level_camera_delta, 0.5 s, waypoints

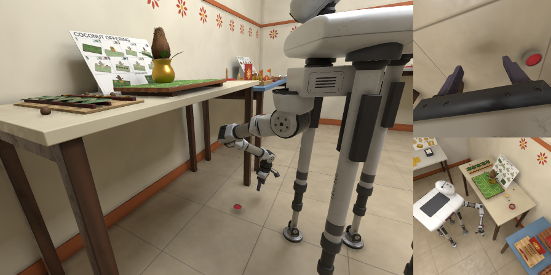R 321 741 1115, -13 99 9, -56 0 -83, 80. Base. Camera 866, -2 33 94, 100 5 0

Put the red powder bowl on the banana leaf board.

R363549421501494501500 B500500500
